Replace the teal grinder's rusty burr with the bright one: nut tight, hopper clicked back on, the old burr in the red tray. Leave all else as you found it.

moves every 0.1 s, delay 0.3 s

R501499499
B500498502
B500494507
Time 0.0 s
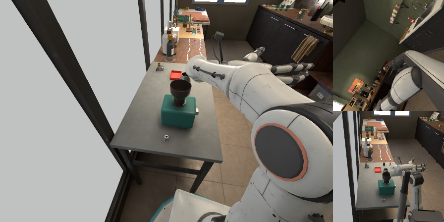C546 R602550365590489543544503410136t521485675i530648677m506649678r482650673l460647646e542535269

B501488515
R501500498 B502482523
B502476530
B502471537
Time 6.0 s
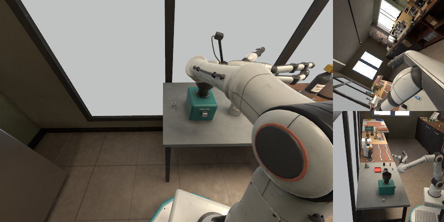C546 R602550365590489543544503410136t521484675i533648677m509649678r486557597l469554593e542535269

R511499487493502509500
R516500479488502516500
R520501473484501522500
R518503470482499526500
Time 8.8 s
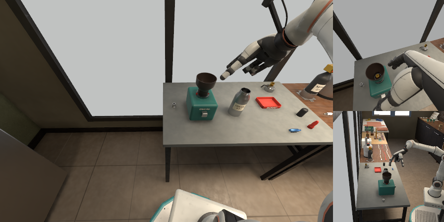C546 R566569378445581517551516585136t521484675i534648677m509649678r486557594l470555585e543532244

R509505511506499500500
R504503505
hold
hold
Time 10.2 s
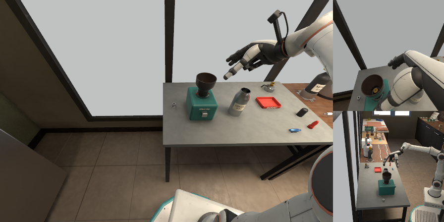C546 R572572390443578526542500591136t521484675i534648677m509649678r486557594l470555585e548532253

R495508505
R489516510t500505501m500495500
R484523514t500504501m500495500
R478530516t500506501i500499500m500498500r500500499
R474535516t500513502i500495501m500495500r500501496l500501497
R474534513t500502500i500499500m500498500r500501500l500501500
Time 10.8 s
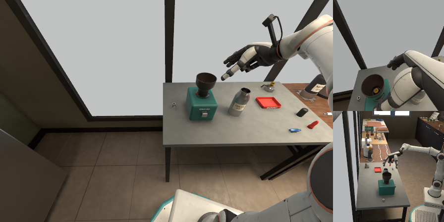C546 R570576393443578526541500591132t521489676i534640678m509644678r486557594l470555585e548532254

R477531510t500497499i500501500m500499500r500500501l500500501
R483524506
R489515503
R494507501
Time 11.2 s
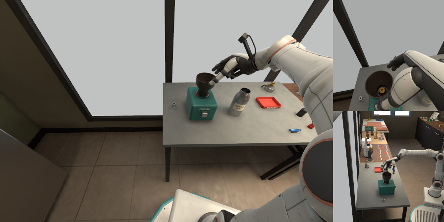C546 R561588399443578525541501591119t522498678i534637679m509640678r486557592l470556583e548533257

R498502500
hold
hold
hold
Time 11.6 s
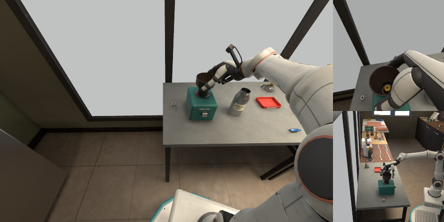C546 R555598403443578526541500591125t521493677i534640678m509640678r486557594l470555585e548533258

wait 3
Rt500503500i500498500m500497500
R501500499t500509500i500492500m500491500
Rt500512500i500489500m500488500
R500499499t500512500i500489500m500488500
R500498499t500511500i500489500m500488500
Rt500511500i500501500m500494500
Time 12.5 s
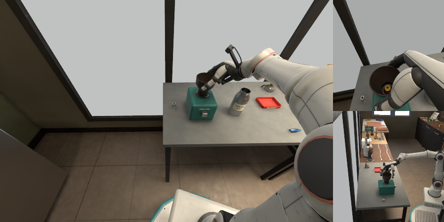C546 R555598403443578526542500591119t522497677i534637678m509637678r486557594l470555585e548533258

Rt501515500i500494500m500493499r500500498l500500498
Rt501533498i499485500m500485498r500500496l501500496
Rt503548494i498476499m500477496r500500496l501501496
Rr500500496l501501496
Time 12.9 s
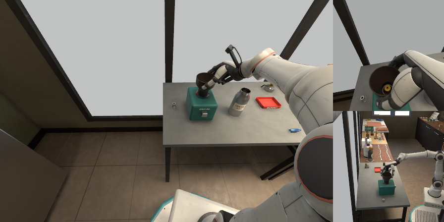C546 R555598403443578526542500591100t521507677i534628678m509627678r486557594l470555585e548533258

Rt503549493i498475499m500475496r500500496l501501496
Rr500500496
R501496499r500501496l501501497
R501494499m500475496r500501496l500501497
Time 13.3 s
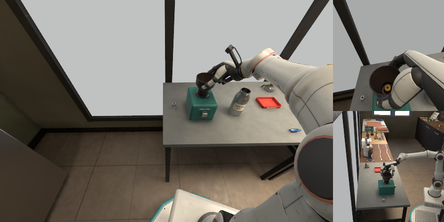C546 R554598403443578526542500591097t521509677i534627678m509626678r486557589l470556580e548533258

R501491499
R501488499r499501496l500501497
R501485499
R501492498
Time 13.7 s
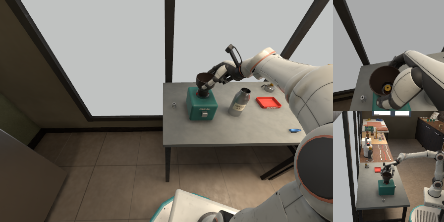C546 R554598403443578525542501591097t521508677i533627678m508626678r487558584l470558576e548533258

R500491499t504549492r500502499l500501499
R500489499
R500490499
R500493499r499502499
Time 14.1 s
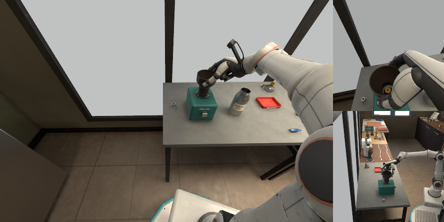C546 R555593403443578526542500591097t521508677i534627678m509626678r486558581l469558573e548533258

R500496499
R500497499
hold
hold
